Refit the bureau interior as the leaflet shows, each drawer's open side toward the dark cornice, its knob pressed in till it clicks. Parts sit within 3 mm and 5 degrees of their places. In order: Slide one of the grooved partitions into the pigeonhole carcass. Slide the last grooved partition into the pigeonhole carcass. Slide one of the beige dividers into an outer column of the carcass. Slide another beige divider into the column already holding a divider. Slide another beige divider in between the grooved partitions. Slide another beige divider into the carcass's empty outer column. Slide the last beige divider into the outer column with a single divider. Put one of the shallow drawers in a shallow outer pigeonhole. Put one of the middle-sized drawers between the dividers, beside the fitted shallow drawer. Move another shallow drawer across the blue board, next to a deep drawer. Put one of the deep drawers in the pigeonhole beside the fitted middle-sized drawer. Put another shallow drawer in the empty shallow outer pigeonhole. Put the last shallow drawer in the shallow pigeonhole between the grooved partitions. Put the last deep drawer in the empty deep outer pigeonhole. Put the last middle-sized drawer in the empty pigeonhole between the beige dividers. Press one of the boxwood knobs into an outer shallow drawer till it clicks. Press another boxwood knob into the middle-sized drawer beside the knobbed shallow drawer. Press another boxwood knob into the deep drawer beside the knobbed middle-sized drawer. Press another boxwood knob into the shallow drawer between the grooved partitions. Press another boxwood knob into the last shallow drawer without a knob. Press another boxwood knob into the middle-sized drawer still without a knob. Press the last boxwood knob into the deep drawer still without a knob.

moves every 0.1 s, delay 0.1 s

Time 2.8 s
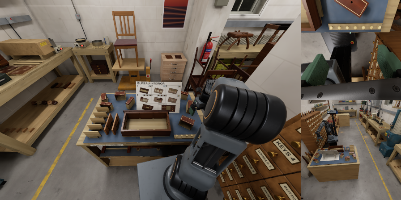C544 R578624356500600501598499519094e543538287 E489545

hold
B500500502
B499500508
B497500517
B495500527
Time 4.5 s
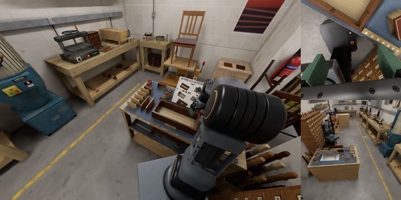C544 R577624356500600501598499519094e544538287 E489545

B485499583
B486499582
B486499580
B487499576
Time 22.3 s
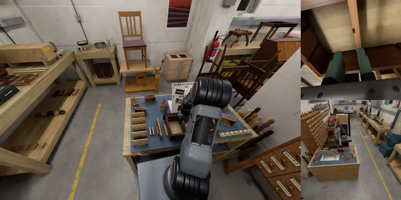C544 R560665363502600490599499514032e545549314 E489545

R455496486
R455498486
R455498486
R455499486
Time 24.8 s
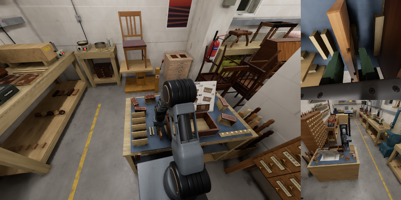C544 R518680360501600490599500514032e526557324 E489545

R500500500
hold
hold
hold
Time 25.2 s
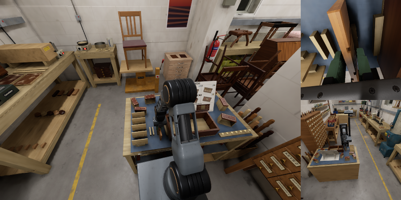C544 R518680360501600491599500514020e526556323 E489545

hold
hold
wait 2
R500485500
R501469500
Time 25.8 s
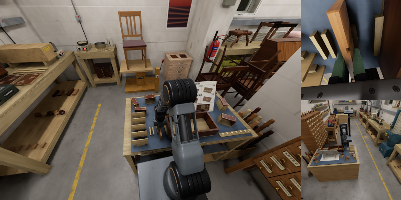C544 R518680360501600491599500514012e526556324 E489545

R504456500
R508451501
R518453502
R530460503
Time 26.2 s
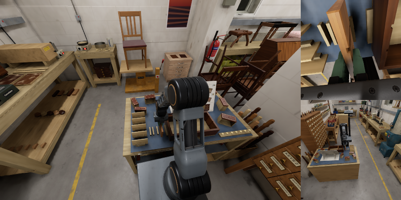C544 R520663361501600491599500514012e529547312 E489545

R541473505
R548485506
R551493507
R553497507
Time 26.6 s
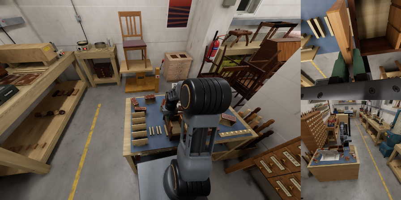C544 R536650362501600491599500514012e536543304 E489545

R553498507
R553498507
R553499506
R553499507
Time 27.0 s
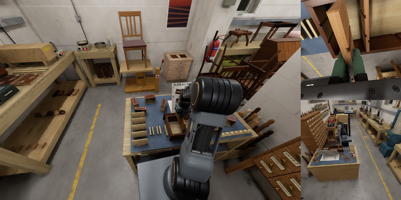C544 R559649365501600491599500514012e544545306 E489545

R554499507
R553499507
R550502506
R546506506
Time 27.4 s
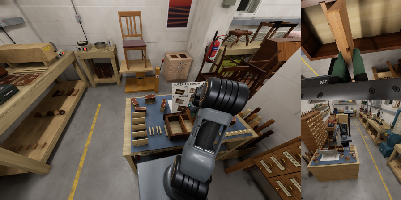C544 R585649368501600491599500514012e556550311 E489545

R535512505
R522516503
R510512501
hold
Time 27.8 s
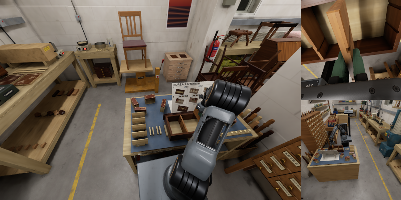C544 R598654370501600491599500514012e562554315 E489545

hold
hold
R500505501
R500510501
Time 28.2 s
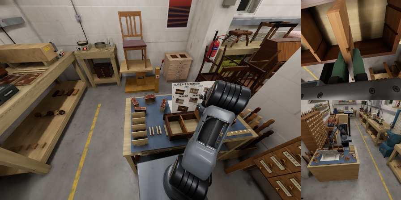C544 R598654370502600491599499514012e562554315 E489545

R500511501
R500509500
R500506500
hold
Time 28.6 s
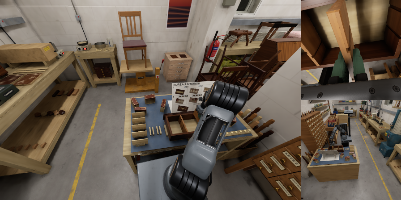C544 R598659370502600491599499514012e563556317 E489545

hold
hold
R500513500
R500526500
R500534501
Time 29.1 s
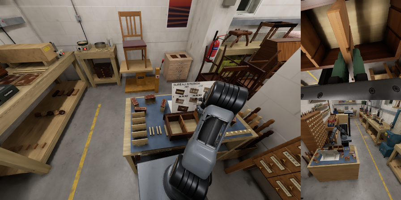C544 R598661370502600491599499514012e564558318 E489545

R500534500
R500528500
R500519501
R500509501
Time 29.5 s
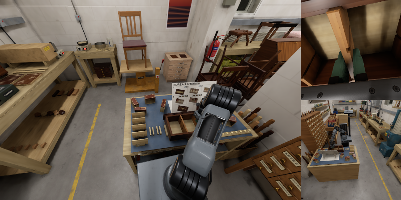C544 R598676370502600491599500514012e567565323 E489545

R500503500500500500514
R500500500500500500509
hold
hold
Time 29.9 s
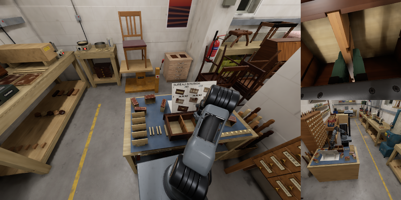C544 R598678370502600491599500514012e568566324 E489545

hold
hold
hold
hold
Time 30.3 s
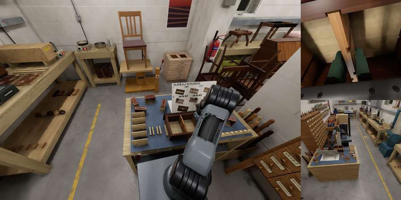C544 R598678370502600491599500514021e568566324 E489545

R500485500
R497470499500502500505
R481468494500507500500
R464475489500513501500
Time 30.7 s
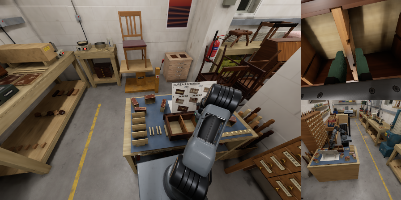C544 R598672370502600491599499513021e566562322 E489545

R454485487500516502500
R451493485500518502500
R450498484500519502500
R449499484500519503500
